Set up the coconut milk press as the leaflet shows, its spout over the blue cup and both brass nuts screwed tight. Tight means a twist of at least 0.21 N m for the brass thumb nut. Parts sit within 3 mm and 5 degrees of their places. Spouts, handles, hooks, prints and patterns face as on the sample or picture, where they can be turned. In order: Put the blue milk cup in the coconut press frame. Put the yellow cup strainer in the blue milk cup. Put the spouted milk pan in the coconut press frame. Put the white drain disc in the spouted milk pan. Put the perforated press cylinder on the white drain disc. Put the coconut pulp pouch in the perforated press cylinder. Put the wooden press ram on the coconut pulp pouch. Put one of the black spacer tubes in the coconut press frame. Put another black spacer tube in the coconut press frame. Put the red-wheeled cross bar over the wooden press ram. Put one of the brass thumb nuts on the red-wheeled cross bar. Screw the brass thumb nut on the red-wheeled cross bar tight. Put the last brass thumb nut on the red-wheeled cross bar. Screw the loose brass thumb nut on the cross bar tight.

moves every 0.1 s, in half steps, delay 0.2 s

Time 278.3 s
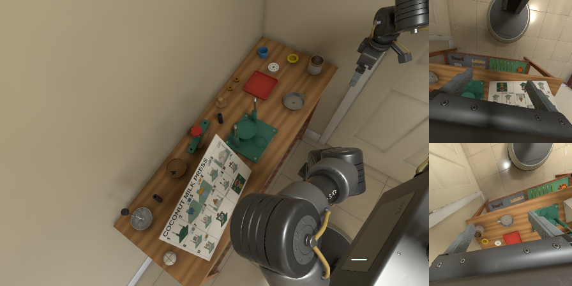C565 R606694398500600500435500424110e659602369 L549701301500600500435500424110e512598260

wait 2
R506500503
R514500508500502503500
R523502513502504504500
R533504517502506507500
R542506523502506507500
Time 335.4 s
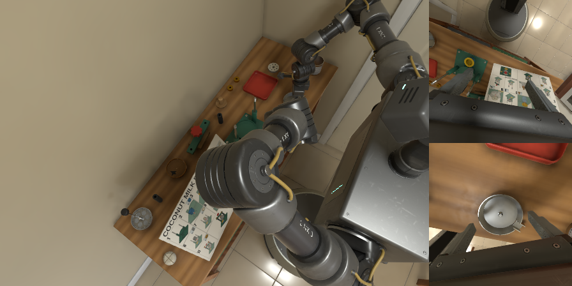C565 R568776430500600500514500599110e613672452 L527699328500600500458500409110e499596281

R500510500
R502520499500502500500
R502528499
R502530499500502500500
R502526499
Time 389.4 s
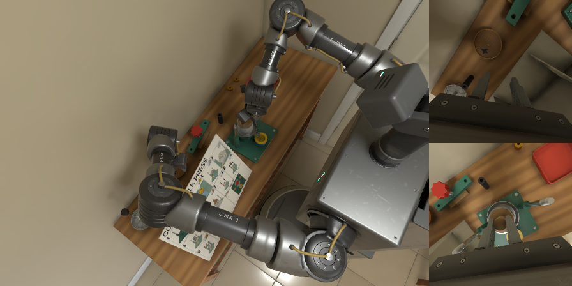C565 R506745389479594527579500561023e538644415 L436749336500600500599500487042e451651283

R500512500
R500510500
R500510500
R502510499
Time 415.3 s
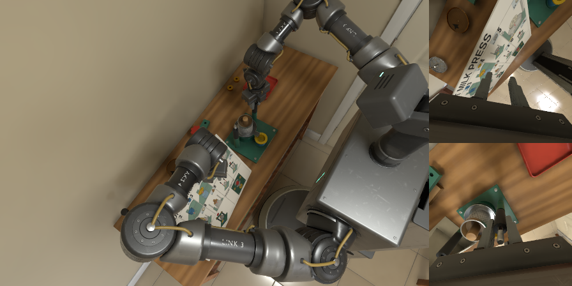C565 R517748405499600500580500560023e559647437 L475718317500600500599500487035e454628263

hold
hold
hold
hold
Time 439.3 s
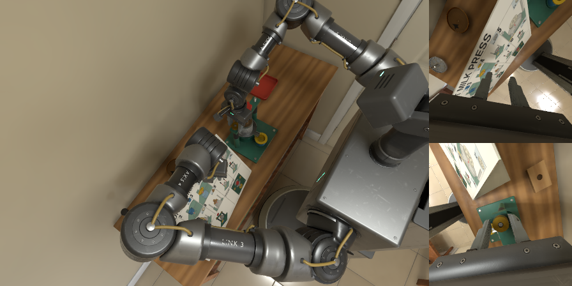C565 R495735373494600492424500565040e541636415 L475718317500600500599500487035e454627263

R501500502505498496500
R503500500502490499500
R500500500500466500500
R500500500500440500500
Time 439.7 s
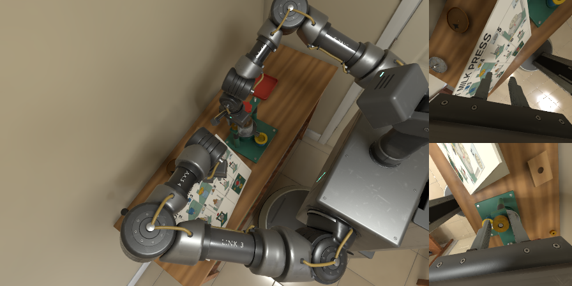C565 R495736374500600500424500564040e537635408 L475718317500600500599500487035e454627263

R500500500500416500500
R502500499500400500500
R502500499500392500500e500474479
R502500499500392500500
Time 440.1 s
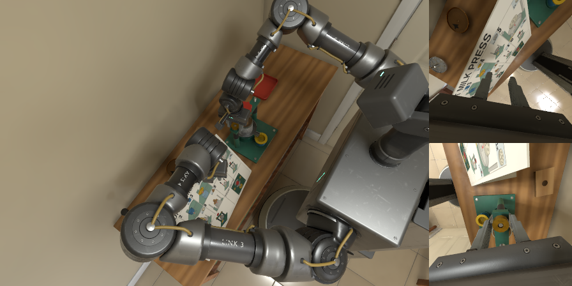C565 R496736374500600500406500534040e537633407 L475718317500600500599500487035e454627263

R500498500500404500500
R500498500500418500485
R500500500500448500500
R501500502500474500500
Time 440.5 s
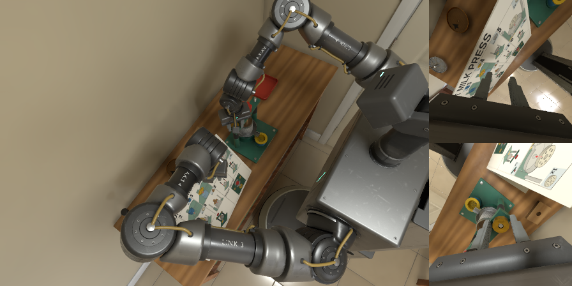C565 R496736374500600500409500459040e537628403 L475718317500600500599500487035e454627263

hold
R500500500
R500500500500500500500
R500500500500500500492
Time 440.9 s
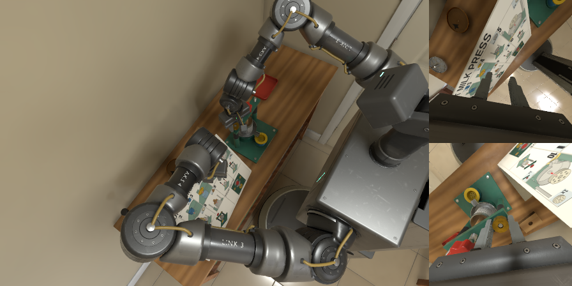C565 R496736373500600500418500443031e537627402 L475718316500600500599500487035e454628263

hold
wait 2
R500500500500532500500
R500500500500564500500
R500500500500594500500
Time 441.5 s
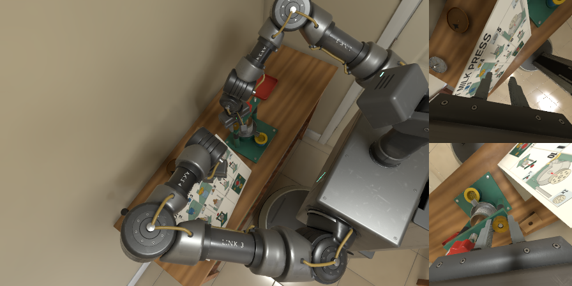C565 R496736373500600500417500444031e537627402 L475718317500600500599500487035e454628263

R501500502500608500500
R501500502500618500500e501520520
R501500502500618500500
R501500502500618500500
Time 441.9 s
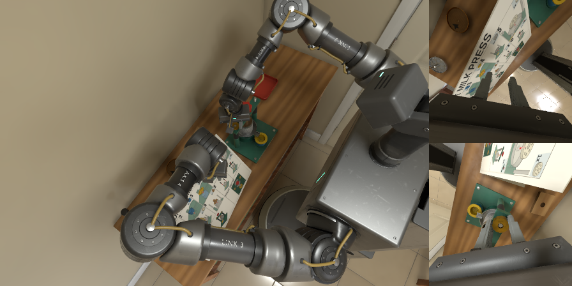C565 R495736373500600500400500505031e537631405 L475718317500600500599500487035e454628263

R503500500500618500500
R503500500500618500500
R503500500500618500500e500520513
R503500500500620500500
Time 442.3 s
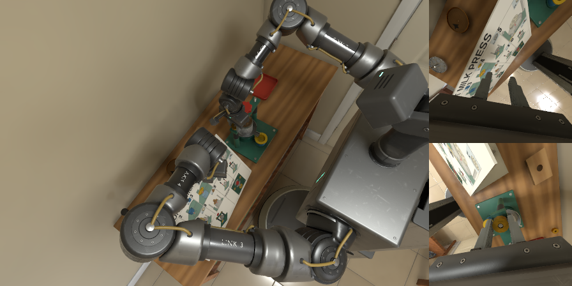C565 R495736374500600500442500582031e537637409 L475718317500600500599500487035e454627263

R503500500500618500500
R503500500500618500500
R504500499500618500500
R504500499500618500500e499520508
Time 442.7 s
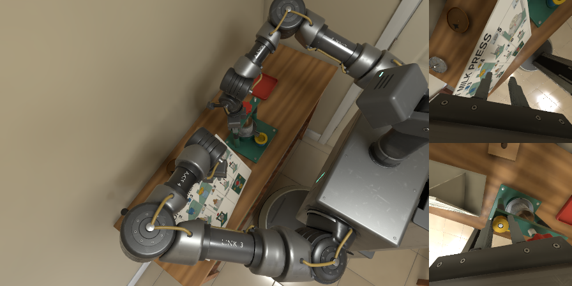C565 R495736374500600500519500598031e537641412 L475718317500600500599500487035e454627263

R503500497500618500500e498506501
R503500497500618500500e498496494
R503500497500618500500
R503500497500618500500e499496496
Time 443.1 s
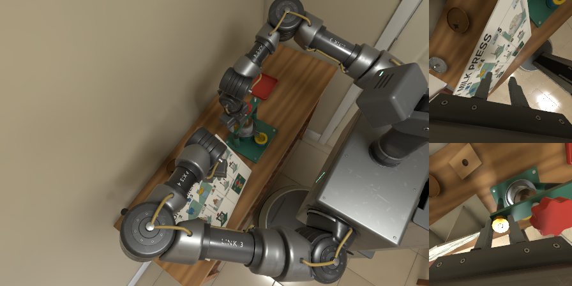C565 R495736374500600500584500554031e537643413 L475718317500600500599500487035e454627263

R503500497499618498500
R503500497499618498500e499502498
R502500496500620500500e499498498
R500500497500618500500
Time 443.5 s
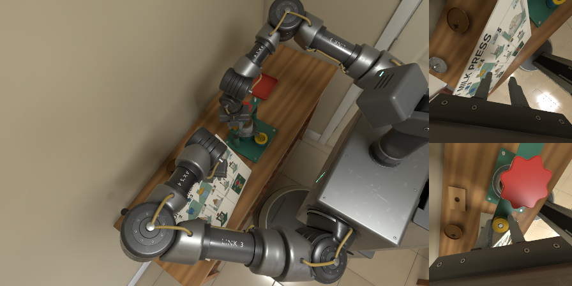C565 R495736374500600500597500477031e537644413 L475718317500600500599500487035e454628263

R500500497500618500500e499500498
R500500497498618501500e500496497
R500500497500616500500
R500500497500606500500
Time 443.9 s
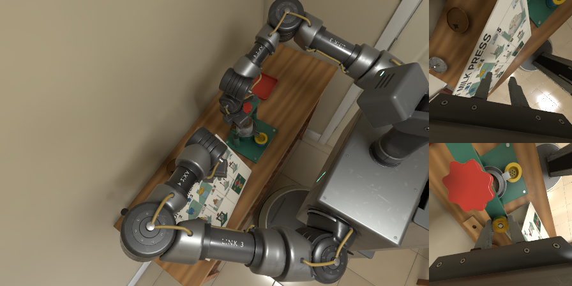C565 R496736374500600500551500414031e537643412 L475718317500600500599500487035e454627263

R500500497500588500500
R499500498498554501500
hold
hold
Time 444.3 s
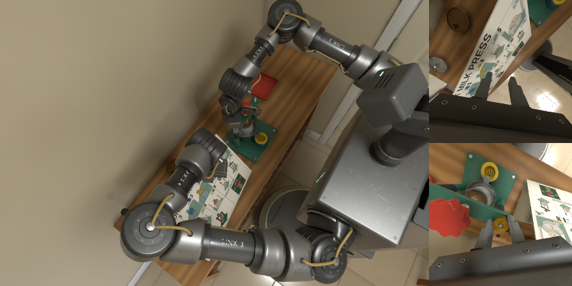C565 R496736374501600500497500400031e536646413 L475718317500600500599500487035e454627263

hold
hold
R500500500500496500510
R500500500500490500500
R500500500500464500500e500486494
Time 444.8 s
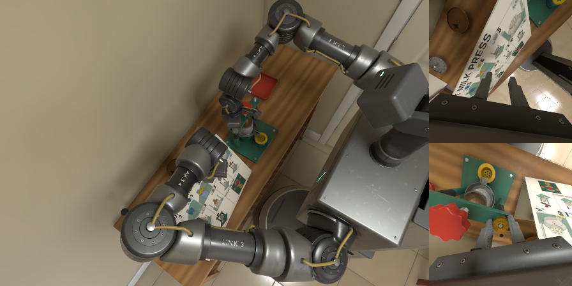C565 R496736374500600500493500400031e536647414 L475718317500600500599500487035e454627263

R500500500500436500500
R500498500500408500500
R502500499500394500500
R500500500500386500500e501476492
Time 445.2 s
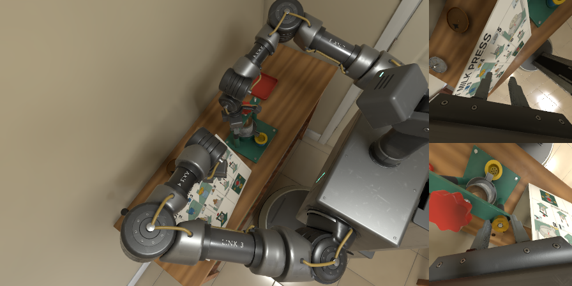C565 R496736374500600500522500402041e536645413 L475718317500600500599500487035e454628263

R500500500500386500500
R500498500500384500500
R502500499500384500500e501474486
R501500502500384500500
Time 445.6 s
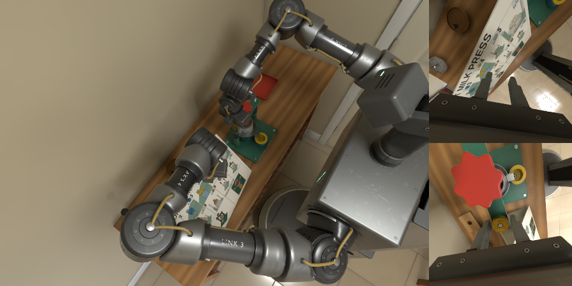C565 R495736374500600500588500453041e536640411 L475718317500600500599500487035e454627263

R500500500500384500500
R500498500500384500500
R500500500500384500500e500476484
R500500500500384500500
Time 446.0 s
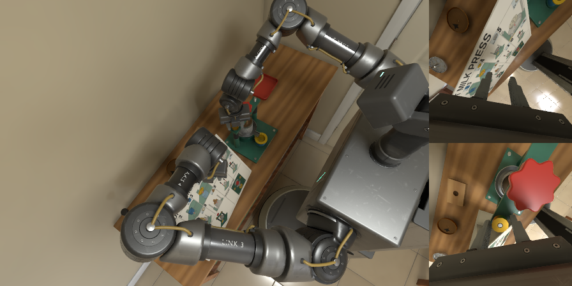C565 R496736374500600500595500530041e537635408 L475718317500600500599500487035e454627263

R500500500500384500500
R502498499500384500500e502476480
R502500499500384500500
R500498500500384500500
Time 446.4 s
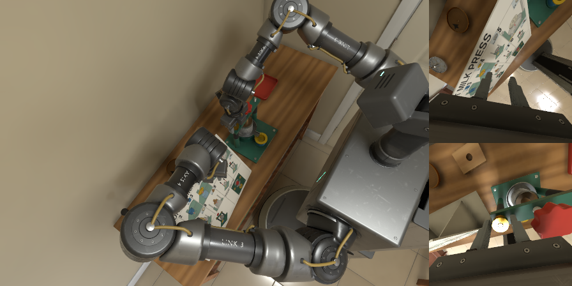C565 R496736374500600500555500584041e537632406 L475718317500600500599500487035e454627263

R500498500500384500500e500494497
R500498500500384500500
R501502502500386500500e500502503
R500500500500384500500
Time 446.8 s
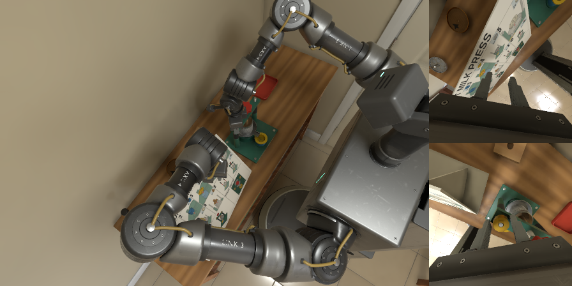C565 R496736373500600500470500595041e537628403 L475718317500600500599500487035e454627263

R500500500500384500500e500504503
R500500500500384500500
R500500500500384500500e500506506
R500500500500384500500
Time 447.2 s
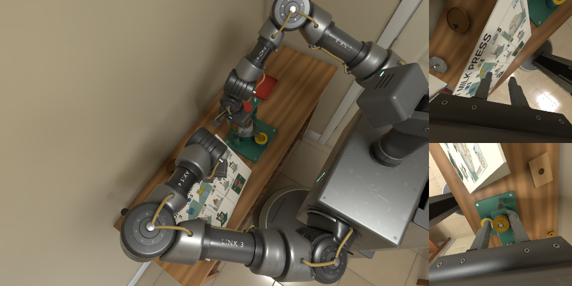C565 R496736374500600500411500546041e537628403 L475718317500600500599500487035e454627263

R500500500500386500500e500498497
R501500502500396500500e500504503
R502500499500414500485
R502500499500444500500
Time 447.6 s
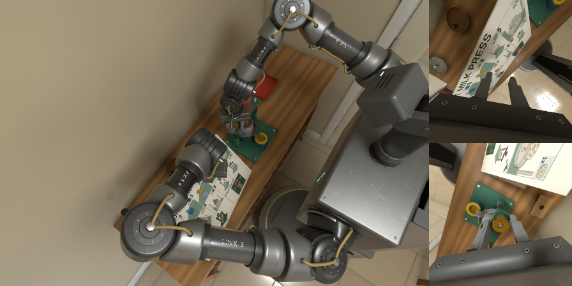C565 R495736374500600500402500480041e537628402 L475718317500600500599500487035e454627263

R500500500500474500500
R500498500500492500500
hold
hold
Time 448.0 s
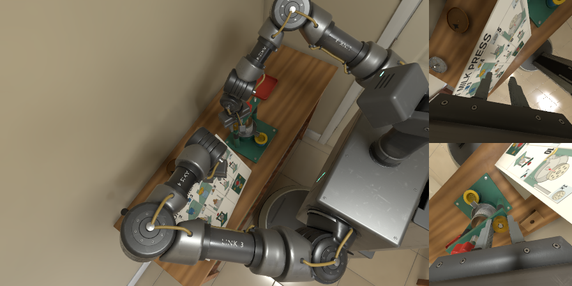C565 R496736373500600500414500448029e537628402 L475718317500600500599500487035e454627263

R500498500500500500494
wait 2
R500498500500532500500
R500500500500564500500
R500500500500594500500
R501500502500608500500
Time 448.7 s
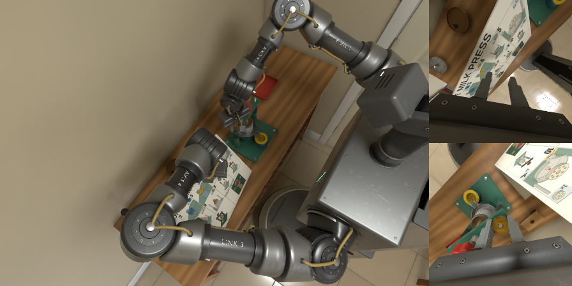C565 R496736373500600500409500459029e537629403 L475718317500600500599500487035e454627263

R501500502500614500500
R501500502500616500500
R503500500500618500500
R503500500500618500500
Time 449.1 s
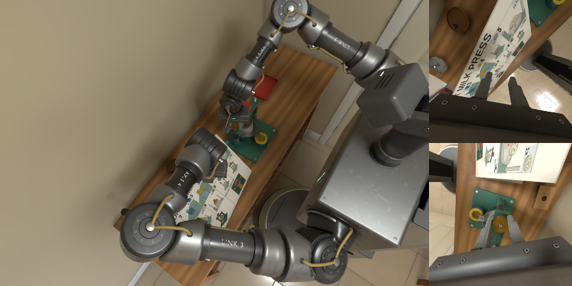C565 R495736373500600500405500530029e537634407 L475718317500600500599500487035e454627263

R503500500500618500500
R503500500500616500500e502520514
R503500500500618500500
R503500500500618500500
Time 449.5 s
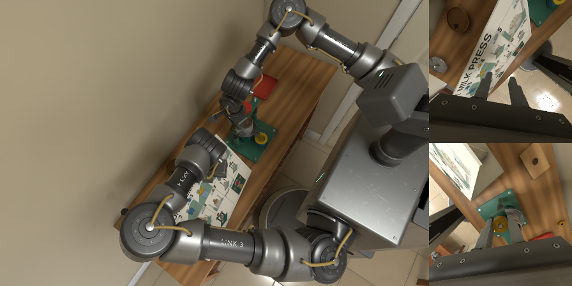C565 R495736374500600500455500589029e537639410 L475718317500600500599500487035e454627263

R503500500500616500500
R504500499500616500500e501518510
R503500497500616500500
R503500497500616500500e500500500
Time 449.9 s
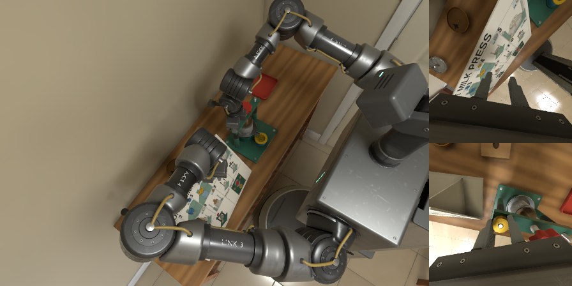C565 R495736374500600500532500595029e537643412 L475718317500600500599500487035e454627263

R503500497500616500500
R503500497500618500500e500500500
R503500497500618500500e501498502
R503500497500616500500
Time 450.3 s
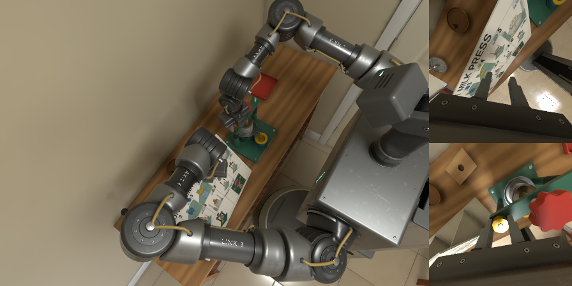C565 R495736374500600500590500543029e536644413 L475718317500600500599500487035e454627263

R503500497500616500500e500498500
R502500499500616500500e500494497
R500500497500616500500
R500500497500618500500e499496496
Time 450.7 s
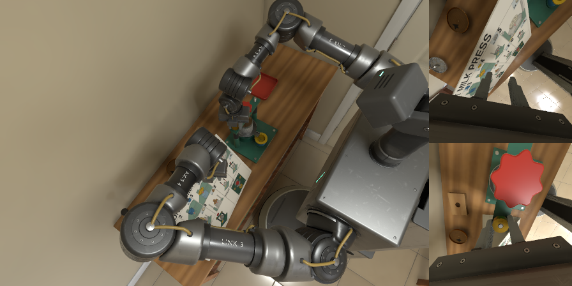C565 R496736374500600500594500466029e537644413 L475718317500600500599500487035e454627263

R500500497500618500500
R500500497501614502500
R500500497500602500500e500516506
R500500497500586500500e500500500
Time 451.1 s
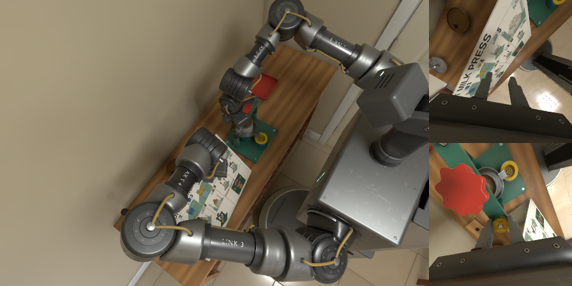C565 R496736374500600500550500413029e537644413 L475718317500600500599500487035e454627263

R500500500500554500500
hold
hold
hold
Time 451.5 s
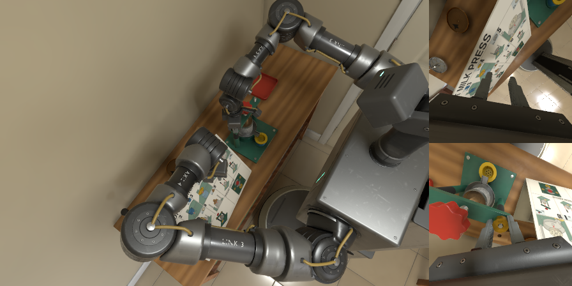C565 R496736374500600500493500400029e537645413 L475718317500600500599500487035e454627263

R500498500500496500511
R500498500500490500500
R500498500500464500500
R502500499500434500500
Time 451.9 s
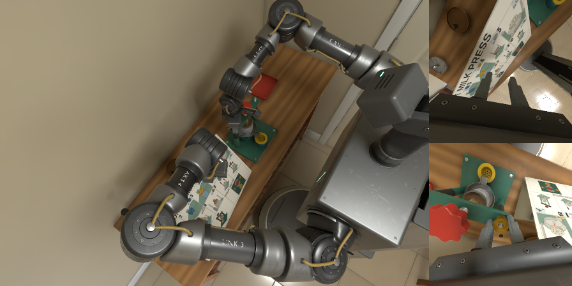C565 R496736374500600500494500400030e537645413 L475718317500600500599500487035e454627263

R502500499500406500500
R500500500500392500500e500474487
R500500500500384500500
R500500500500382500500
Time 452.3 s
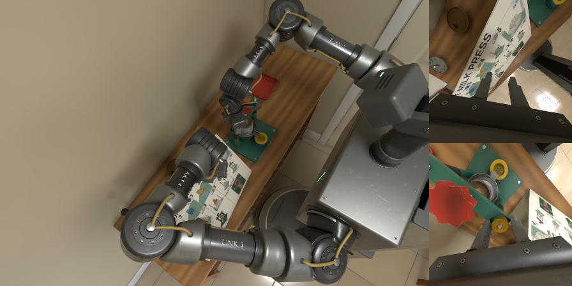C565 R496736374500600500550500413040e537642412 L475718317500600500599500487035e454627263

R500498500500380500500
R500498500500380500500e500472484
R500500500500380500500
R502500499500382500500
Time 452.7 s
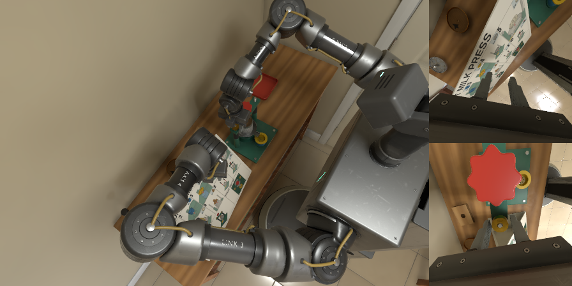C565 R496736374500600500597500476040e537637409 L475718317500600500599500487035e454627263

R500500500500380500500e503474485
R500498500498382501500
R500500500500380500500
R500500500500382500500e500476482
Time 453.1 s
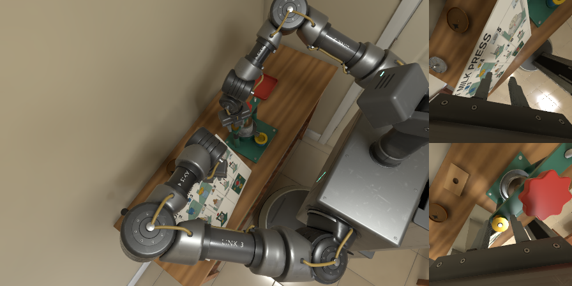C565 R496736374500600500584500554040e537632406 L475718317500600500599500487035e454628263

R500500500500380500500
R500498500498380501500e502488493
R502500499500380500500
R501500502500380500500e501498502
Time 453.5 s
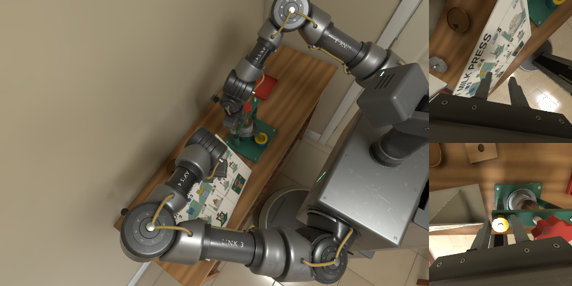C565 R496736374500600500529500596040e537629403 L475718317500600500599500487035e454627263

R501500502500380500500
R500500500500380500500e501506507
R500500500500380500500
R500500500500380500500e501506507
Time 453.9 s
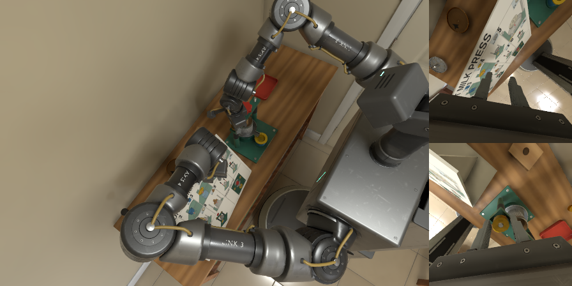C565 R496736374500600500442500581040e537628402 L475718317500600500599500487035e454627263

R500498500500380500500
R502500499500380500500e500500500
R500500500500380500500e500500500
R500500500499384498500
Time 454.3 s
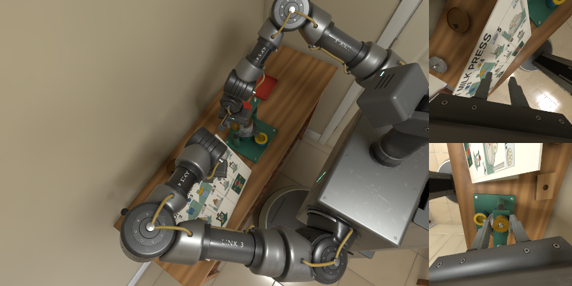C565 R496736374500600500401500513040e537628402 L475718317500600500599500487035e454627263

R500500500500394500500
R500498500500410500485
R502500499500444500500
R500498500500472500500
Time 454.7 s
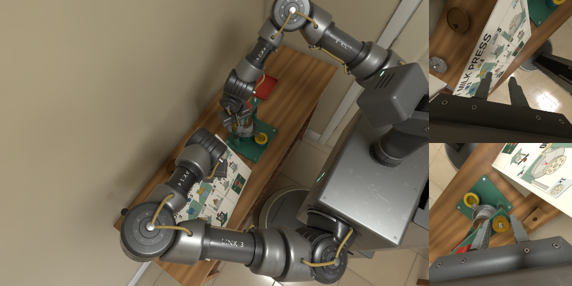C565 R496736373500600500417500445036e537626401 L475718317500600500599500487035e454627263

hold
hold
R500500500500500500494
hold
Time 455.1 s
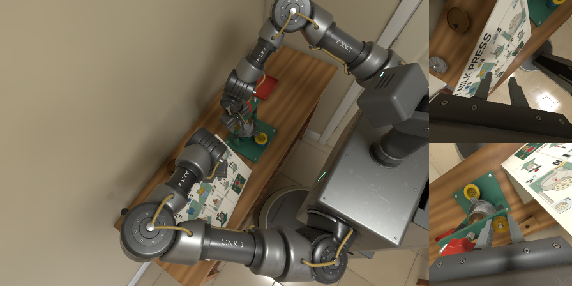C565 R496736373500600500424500435030e537626400 L475718317500600500599500487035e454627263

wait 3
R500500500500532500500
R500500500500566500500
R500500500500596500500
R500500500500610500500
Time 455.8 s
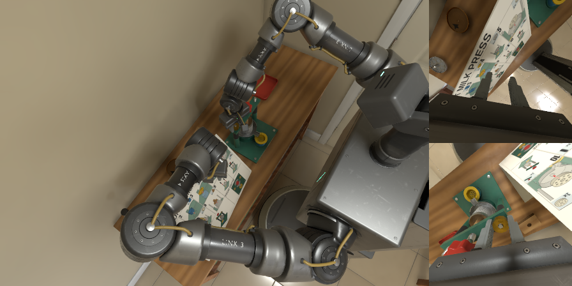C565 R496736373500600500413500451030e537627401 L475718317500600500599500487035e454627263

R501500502500618500500
R501500502500620500500
R501500502500620500500e501520517
R503500500500620500500
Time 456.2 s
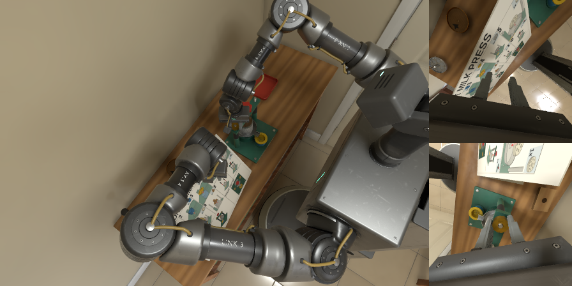C565 R495736373500600500404500526029e537632406 L475718317500600500599500487035e454627263

R503500500500620500500
R503500500500620500500
R503500500500620500500
R503500500500622500500
